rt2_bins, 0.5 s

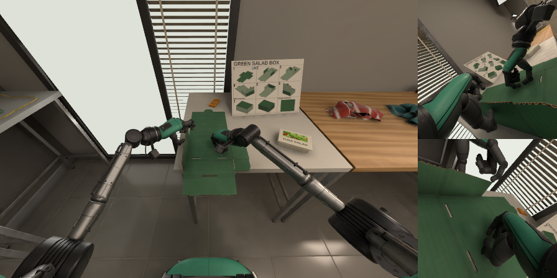R 558 -42 859, 13 9 -99, 81 56 16, 0, tips 18 36 106, 18 58 108, 6 44 74, -10 40 67, -22 39 60. L 575 86 930, 39 -50 -77, -46 61 -64, 32, tips 15 -14 108, 16 -79 108, 6 -43 75, -10 -40 66, -22 -39 60. Base. Head 0 39. Camera 119 0 1341, 72 0 -69, 0 -100 0

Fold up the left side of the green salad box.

0 128 128 128 128 128 128 236 128 127 128 128 128 128 128 128 128 128 128 128 128 128 128 132 98 119 132 132 196 172 128 128 128 128 128 128 128 128 128 128 128 128 128 128 128 128 128 128 128 128
